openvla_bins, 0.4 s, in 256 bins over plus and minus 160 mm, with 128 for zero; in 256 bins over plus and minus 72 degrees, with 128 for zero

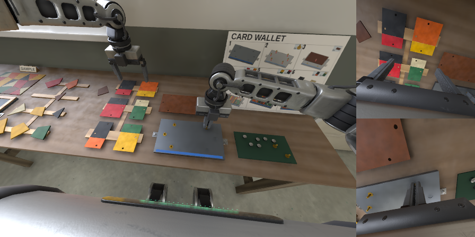R 117 26 480, -1 66 75, 99 9 -6, 3. L -193 -174 508, 0 59 81, 99 9 -7, 106. Base. Head 5 54. Camera 433, 0 -59 -81

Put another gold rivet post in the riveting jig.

128 127 130 133 129 128 1 128 128 128 128 128 128 246 128 128 128 128 128
